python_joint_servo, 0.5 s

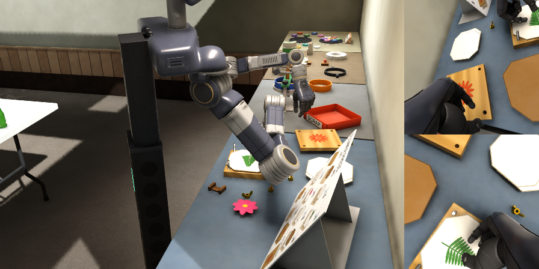R joints 41 47 -94 110 54 -92 98, 307 -23 911, -55 44 -71, 66 -29 -69, 9, tips 15 30 125, 15 64 126, 7 43 74, -10 40 66, -22 39 59. L joints 31 67 -65 60 79 -86 -62, 566 170 970, -2 21 -98, -9 97 21, 10, tips 15 -30 124, 15 -65 125, 7 -43 74, -10 -41 66, -21 -39 60. Torso joints 651. Base. Camera -193 -1294 1658, 20 88 -44, 97 -24 -5
right.servo_j([0.711, 0.817, -1.643, 1.921, 0.936, -1.609, 1.706])
right.gripper.move(0.009)
right.move_thumb(0.015, 0.030, 0.125)
right.move_index(0.015, 0.064, 0.126)
right.move_middle(0.007, 0.043, 0.074)
right.move_ring(-0.010, 0.040, 0.066)
right.move_little(-0.022, 0.039, 0.059)
left.servo_j([0.539, 1.162, -1.135, 1.055, 1.385, -1.505, -1.081])
left.gripper.move(0.010)
left.move_thumb(0.015, -0.030, 0.124)
left.move_index(0.015, -0.065, 0.125)
left.move_middle(0.007, -0.043, 0.074)
left.move_ring(-0.010, -0.041, 0.066)
left.move_little(-0.021, -0.039, 0.060)
torso.move(0.651)
base.move(0.000, 0.000, 0.000)

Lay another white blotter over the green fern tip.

right.servo_j([0.501, 0.996, -1.454, 1.855, 1.122, -1.786, 1.805])
left.servo_j([0.540, 1.163, -1.135, 1.059, 1.385, -1.506, -1.078])
left.move_index(0.015, -0.065, 0.126)
left.move_middle(0.007, -0.044, 0.074)
left.move_little(-0.021, -0.039, 0.059)
